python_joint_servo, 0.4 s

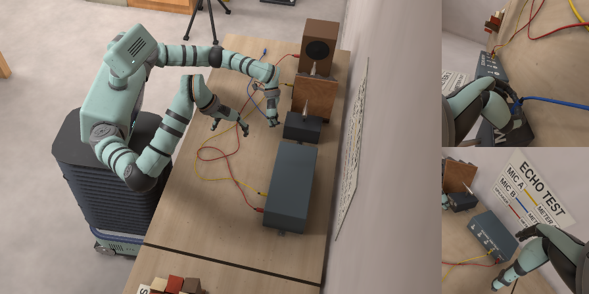R joints 120 73 -53 95 135 -130 96, 524 -221 345, 0 0 -100, 100 0 0, 81, tips 13 -10 103, 18 89 104, 3 90 105. L joints 79 41 -40 73 110 -83 -37, 662 91 38, 36 -1 -93, 5 100 0, 2, tips 14 -27 90, 17 -46 92, 5 -38 53. Torso joints 152. Base. Camera 665 -1085 1387, -12 60 -79, 99 16 -3
right.servo_j([2.097, 1.280, -0.917, 1.666, 2.351, -2.262, 1.679])
right.gripper.move(0.081)
right.move_thumb(0.013, -0.010, 0.103)
right.move_index(0.018, 0.089, 0.104)
right.move_middle(0.003, 0.090, 0.105)
left.servo_j([1.384, 0.715, -0.697, 1.271, 1.926, -1.443, -0.651])
left.gripper.move(0.002)
left.move_thumb(0.014, -0.027, 0.090)
left.move_index(0.017, -0.046, 0.092)
left.move_middle(0.005, -0.038, 0.053)
torso.move(0.152)
base.move(0.000, 0.000, 0.000)

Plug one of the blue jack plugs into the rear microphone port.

left.servo_j([1.404, 0.699, -0.705, 1.229, 1.905, -1.431, -0.627])
left.gripper.move(0.000)
left.move_thumb(0.017, -0.034, 0.087)
left.move_index(0.017, -0.039, 0.088)
left.move_middle(0.005, -0.037, 0.054)
